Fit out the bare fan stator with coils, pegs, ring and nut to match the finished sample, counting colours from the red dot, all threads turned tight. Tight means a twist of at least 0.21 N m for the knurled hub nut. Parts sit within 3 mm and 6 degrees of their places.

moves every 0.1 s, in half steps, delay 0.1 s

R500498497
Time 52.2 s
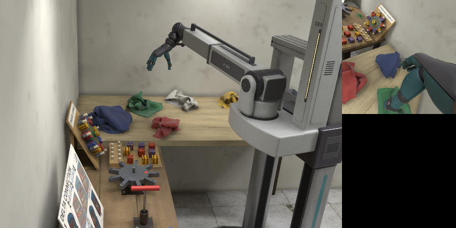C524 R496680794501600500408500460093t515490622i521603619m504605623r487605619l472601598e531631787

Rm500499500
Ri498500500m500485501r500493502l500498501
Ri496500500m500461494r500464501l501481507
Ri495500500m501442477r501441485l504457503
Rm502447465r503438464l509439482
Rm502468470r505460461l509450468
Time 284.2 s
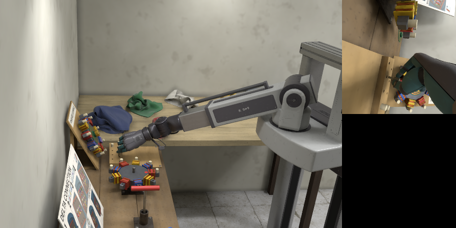C524 R458741670436563544441496420000t516539622i516561622m506534578r492529571l483531563e526697664

R503502497507500498500
hold
R500502497
R498502499
hold
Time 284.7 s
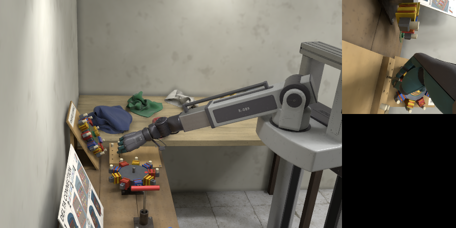C524 R459741669436562546441499419000t516539622i516561622m506534578r492529571l483531563e526697663

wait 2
R497502500
R497504500
R497504500
R497504500
R497504500
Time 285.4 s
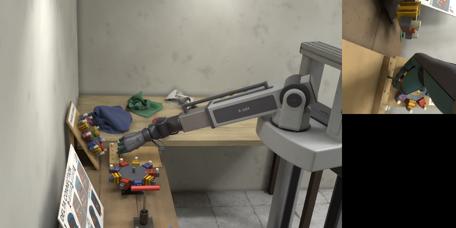C524 R458742670436562546441499419000t516539622i516561622m506534578r492529571l483531563e526697663

R498504499
R498504499
hold
hold
hold
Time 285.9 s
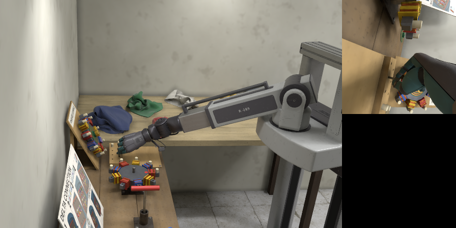C524 R458742670436562546441499419000t516539622i516561622m506534578r492529571l483531563e526698663

hold
R498498499
R501498498
R504498498t499503498
Ri500499500
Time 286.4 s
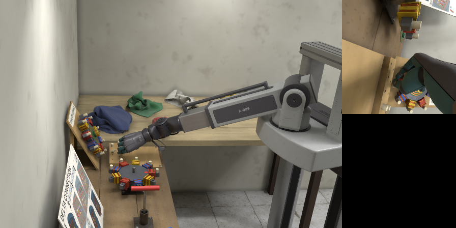C524 R459742669436562546441499419000t517542621i516558621m506534578r492529571l483531563e526697663

Rt498498501i499509502m500502509r499502507l499502508
Rt499501501i499506501
Ri500501500
Rt499504500
Ri500501500m500501503
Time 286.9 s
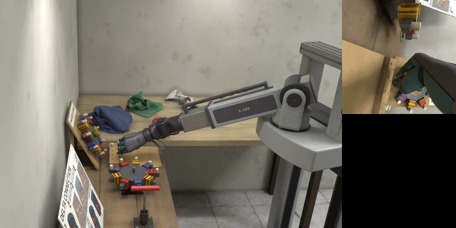C524 R459742669436562546441499419000t516541622i516561622m506536584r491532578l482532570e526697663

hold
hold
Rt499503499i500502500
Rt499502499i499505501
Rt500506497i500501500m500499499r500499497l501500498
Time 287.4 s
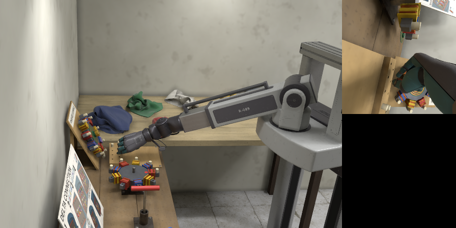C524 R459742669436562546441499419000t516541623i516565622m506537586r491532578l481532571e526697663

Rm500498496r500499496l501499497
Rt499501499i500501500m500500501r500500499l501500501
Rt499501500i499500500r500500501
hold
Rt499502500i500499500l500501501
Ri500499500
Ri500499500
Ri500498500
Ri500498500
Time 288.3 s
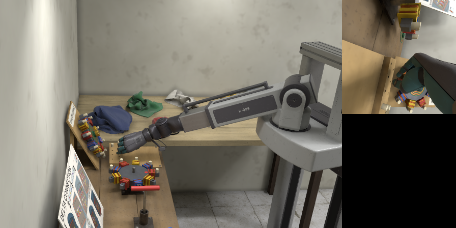C524 R459742669436562546441499419000t516541623i515564623m506537586r491531578l482532570e526697663

Ri500497500
Ri501496499
Rt499500499i501495499
hold
Ri499504501
Rt499500500i499505501
Rt499500500i499503501
Ri500498500
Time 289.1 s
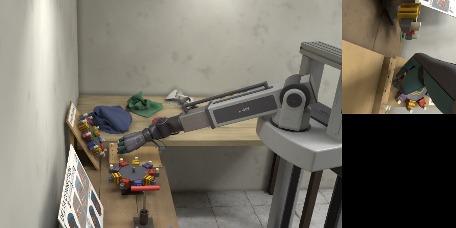C524 R459742669436562546441499419000t515539622i516563622m506537587r491531578l482532570e526697663

Ri501496499
Ri501495499
hold
Ri499504501
hold
Ri499503501
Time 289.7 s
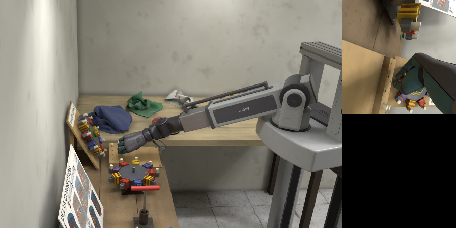C524 R459742669436562546441499419000t515539622i516562622m506537587r491531578l482532570e526697663

Ri501497500
hold
Ri501495499
Rt500497500i499500500
R497492503498498496500t500493500i499504501
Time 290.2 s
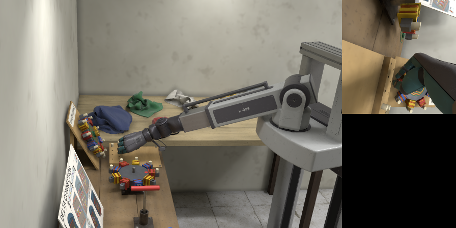C524 R459742669436562546441499419000t515539622i517558621m506537587r491531578l482532570e526697663

R496484507494496492500t500490499i499508501
R493482518490496487500t500491500i499507501
R491486526487494478500
R489490535485492474500
R489494541484490473500t500499500
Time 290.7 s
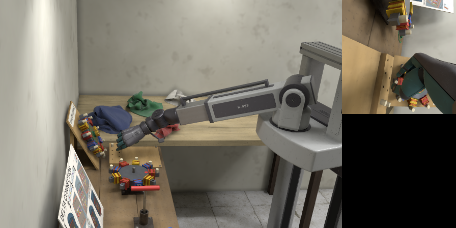C524 R458739674444574537445499417008t515528622i515566623m506537587r491531578l482532570e520690672

R488494542482490472500i500501500
R488496542483490470500
R489498541485492469500
R488500539486492470500
R487502537486492473500
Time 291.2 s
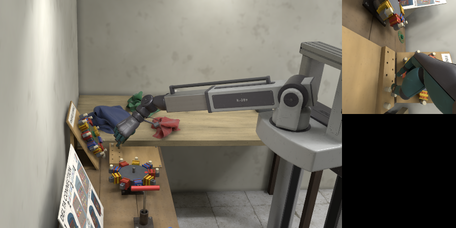C524 R457739685464591520452500413009t515528622i515567623m506537587r491531578l482532570e506684690

R489504532488492477500
R492506522491494482500
R495506512493496486500
R496504505496498492500
hold
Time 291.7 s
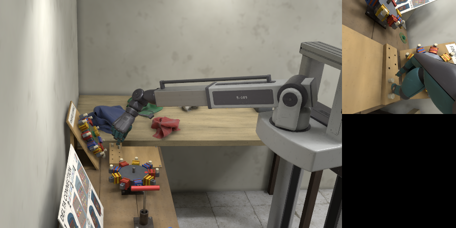C524 R455740690477597511456500410009t515528622i515567623m506537587r491531578l482532570e497684700

hold
hold
R500508497
R500514497
R498520499
R498524499
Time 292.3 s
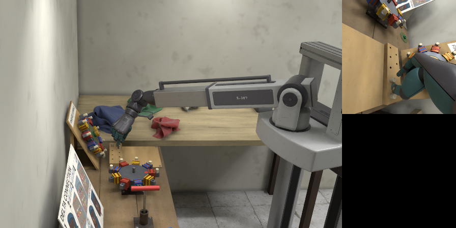C524 R455743690477597511456500410009t515528622i515567623m506537587r491531578l482532570e496686699

R498522499
R498514499
R498506499
hold
hold
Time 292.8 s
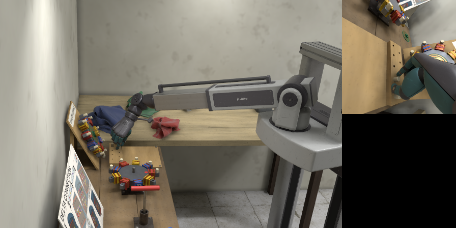C524 R455746690477597511456500410008t515528622i515567623m506537587r491531578l482532570e496689700

Rt500502500i500497500
Rt500505500i501494499
Rt500505500
Rt500505500
Rt500505500i500501500
Rt500504500i499503501
Rt500504500
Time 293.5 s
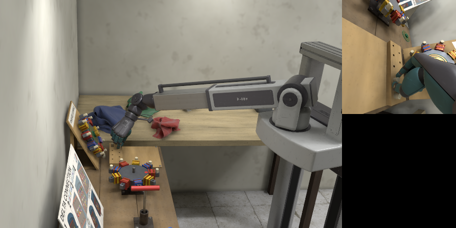C524 R455746690477597511456500410000t515535622i516563622m506537587r491531578l482532570e496689700

Rt500505500
Rt500505500i500498500
Rt501505500i501496500
Rt501506499i501495499
Rt501506497m500499499r500500499l501500500
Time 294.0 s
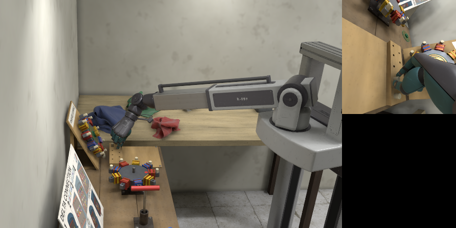C524 R455746690477597511456500410000t515538623i516563622m506537587r491531578l482532570e496689700

Rt502512495i501490498m500498496r500499496l501499497
Rt502516492i502486496l502499496
Rt502513494i502488497m500498496r500499496
Rt501508497i501493499m500498496r500499496l502500496
Rt501506498i500495499m500498496r500499496l501499496
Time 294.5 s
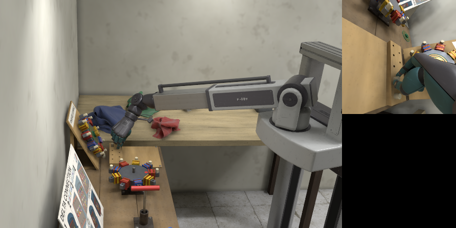C524 R455746690477597511456500410000t515540622i516562622m506535584r491530574l483531566e496689700

Rm500498496r500499496
R498498499m500499496r500499496l501500497
R498490499m501499496r500499496
R498484499m501499496r500499496l500500498
R500476497m500499496l500500499
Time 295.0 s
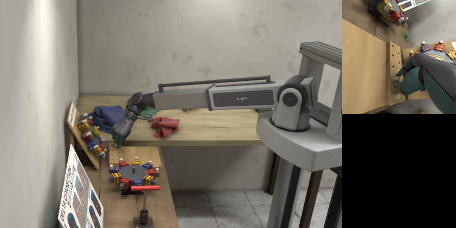C524 R455744690477597511456500410000t515539622i516562622m507534579r492529570l483531561e496687700

R500472497m500499496r500500497
R498466499
R498464496500498500500
R500464479500492500500
R501468456500484500500
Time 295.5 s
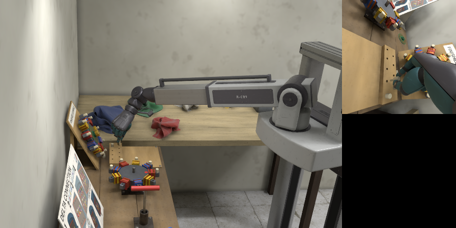C524 R455736689477597511458500409000t515539622i516562622m507533575r492529568l483531560e496680698

R501470428500474500500
R502470408500466500500
R502472395500464500500
R502476392500464500500t501508497i501493499m500500498r500501498l501500500
R502478392500462500500t501510496i501491498m500500497r500500497l501500499
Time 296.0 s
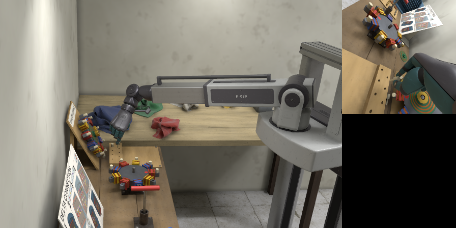C524 R456728665474597505485501401000t515539622i516562622m507533575r492529568l483531560e491673682

R501480393498462499500t502511496i502490498m500500496
R501482393498462499500t502513495i502488497r500500496l500500499
R501484393498464499500t502514494i502487496l500500499
R502486392498464499500t503515494i502486496
R501488391500464500500m500499499
